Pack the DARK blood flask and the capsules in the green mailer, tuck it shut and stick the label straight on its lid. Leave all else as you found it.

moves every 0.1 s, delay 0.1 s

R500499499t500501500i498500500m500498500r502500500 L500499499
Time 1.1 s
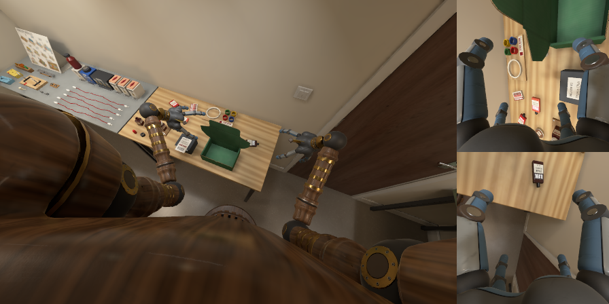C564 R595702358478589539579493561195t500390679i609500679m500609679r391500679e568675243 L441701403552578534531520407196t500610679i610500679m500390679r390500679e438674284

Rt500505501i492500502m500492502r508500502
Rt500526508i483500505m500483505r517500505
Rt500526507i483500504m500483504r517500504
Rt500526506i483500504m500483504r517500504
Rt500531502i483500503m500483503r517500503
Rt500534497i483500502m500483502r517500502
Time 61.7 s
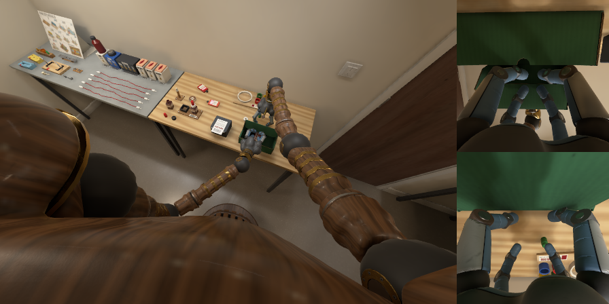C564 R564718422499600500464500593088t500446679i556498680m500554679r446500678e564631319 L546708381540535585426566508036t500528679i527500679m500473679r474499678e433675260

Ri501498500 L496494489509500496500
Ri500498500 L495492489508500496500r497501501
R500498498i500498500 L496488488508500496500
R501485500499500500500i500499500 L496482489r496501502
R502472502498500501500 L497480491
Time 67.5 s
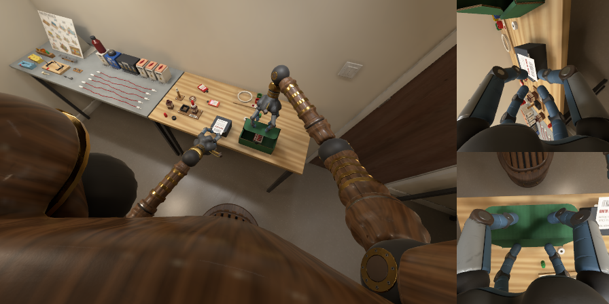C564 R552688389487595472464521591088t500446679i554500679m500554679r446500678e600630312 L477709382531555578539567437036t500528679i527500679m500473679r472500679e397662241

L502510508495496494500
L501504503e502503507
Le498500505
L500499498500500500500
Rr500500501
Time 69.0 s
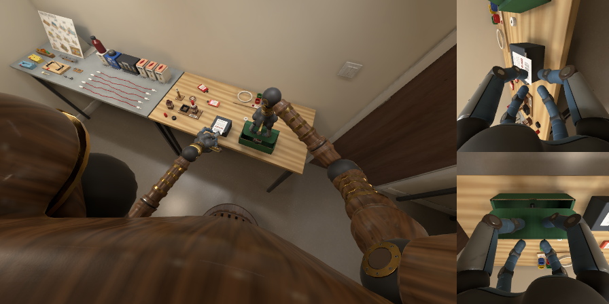C564 R551694384506599514462489592055t500463678i540500679m499537679r462500679e611641295 L477714386533557575549558434036t500528679i527500679m500473679r472500679e399664245

R500508497517500493500
R501508497517500492500e504511481
R501508498517501492500e504509482
R501507499513501494500
R501504499
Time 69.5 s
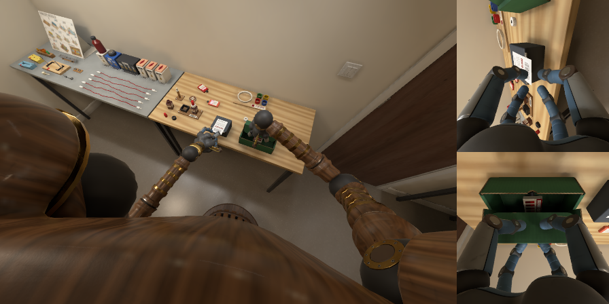C564 R551697384518588543460466585046t500467677i534498677m499533677r467501676e613648283 L477714386533557575549558434036t500528679i527500679m500473679r472500679e399664245

R502502500501500499500
hold
hold
R500505496504500498500
R498511492509500496500
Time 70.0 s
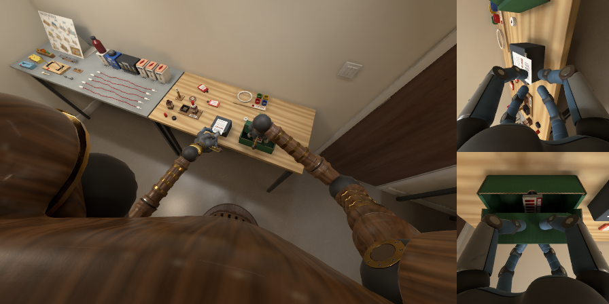C564 R551698384519586547459464584046t500467677i534498677m499533677r467501676e613649281 L477714386533557575549558434036t500528679i527500679m500473679r472500679e399664245

R496516490513501494500m501498499
R496519489515501493500
R496521489516500493500i499502500
R497521490515500494500
R498515493503500498500
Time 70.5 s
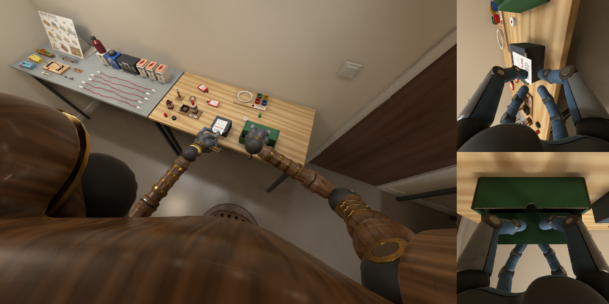C564 R549706380528569567454448573046t500467677i533498677m498533677r466501677e612655272 L477714386533557575549558434036t500528679i527500679m500473679r472500679e399664245

R499507496490500503500
R500502497484500507500e499497509
R500502497483500508500
R500502497483500507500
R500501497483500507500
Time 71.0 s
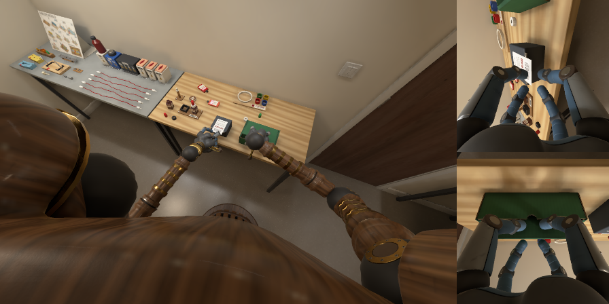C564 R548710377522583552458460581047t500467677i534498677m498533677r466502677e611655272 L477714386533557575549558434036t500528679i527500679m500473679r472500679e399664245

R500501498483500507500
R500502498484500507500t500502500i497501499m501495499r504499499
R500502499484500507500t500503500i496500499m501495499r505499499
R501502499484500507500t500504499i495500498m501494498r506499498
R501502499484500506500t500504499i494500498m501493498r506499498e497489521
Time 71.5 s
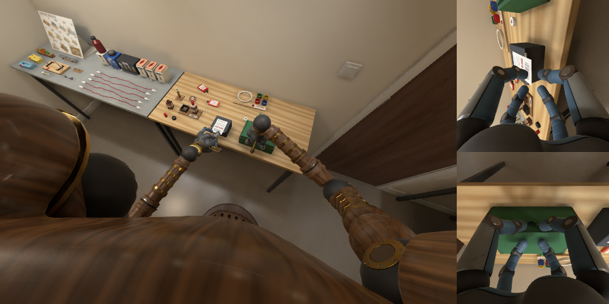C564 R547711376510597524462481591041t500469677i531500676m499530676r470501676e609653279 L477714386533557575549558434036t500528679i527500679m500473679r472500679e399664245

R501503499486500506500t500495502i505500503m501507503r493499504
R501503500489500505500m501510505r491500505
Rm501513505r491500504
Rm501509503r494500502
Rm501507502r496500501
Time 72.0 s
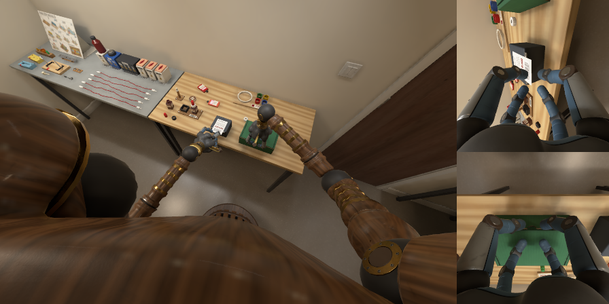C564 R547713375502600505463496593050t500465678i534500679m500535679r466500679e607649287 L477714386533557575549558434036t500528679i527500679m500473679r472500679e399664245

Ri501500500r497500501
R500505499499500501500m501503501r499500500
R501510498497500501500m500502501r501500500
R503499498
R506484498501500499500m500500501
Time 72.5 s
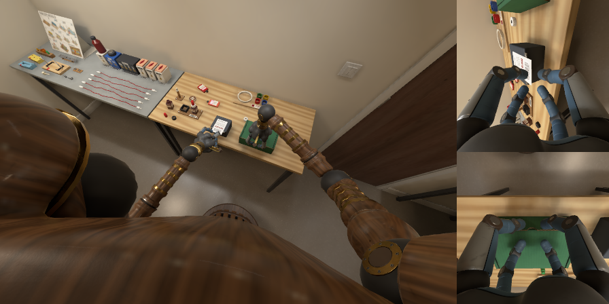C564 R547714375501600504463497593055t500465679i535500679m501539680r464500679e606649287 L477714386533557575549558434036t500528679i527500679m500473679r472500679e399664245

R515480501507500497500m500497499
R524485503513500495500m500496498
R529490503515500494500e520503477
R530492503515500493500m499498499e519502477
R530492505516500493500e518502476
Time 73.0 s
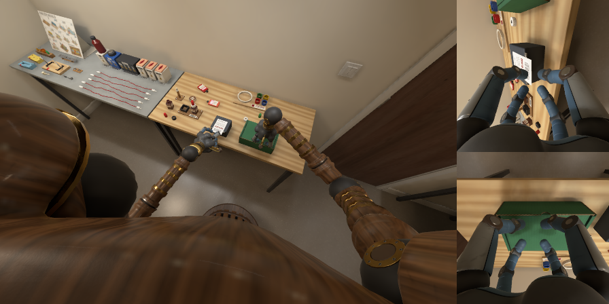C564 R558707377509597522462483591052t500465679i535500679m501536679r465500679e613650280 L477714386533557575549558434036t500528679i527500679m500473679r472500679e399664245

R529493505516500493500
R528493504515500493500m500499500
R527493503514500494500
R524493503513500495500
R519495503510501495500
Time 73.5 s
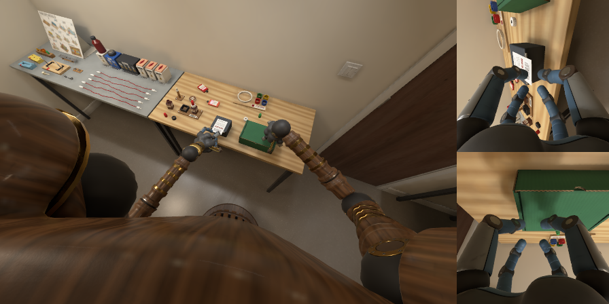C564 R574703381520586548459463583051t500465679i535500679m500535679r465500679e622651266 L477714386533557575549558434036t500528679i527500679m500473679r472500679e399664245

R511497501506501497500
hold
hold
hold
Rt500501500i499500500m500499500r502500500 L503506506t500502500i502500500m500498500r498500500
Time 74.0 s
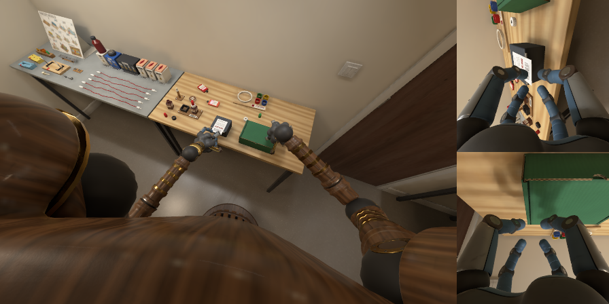C564 R578702382523581554458458581051t500465679i535500679m500535679r465500679e624652261 L477714386533557575549558434036t500528679i527500679m500473679r472500679e399664245

Rt500507500i493500500m500493500r508500500 L507511514
Rt500511500i489500500m500489500r511500500 L509509518
Rt500506497i490500496m500490496r510500495 L508503517
Rt500501500i499500500m500499500r502500499 L506499514
Rt500502501i497500501m500497501r502500501 L505499510
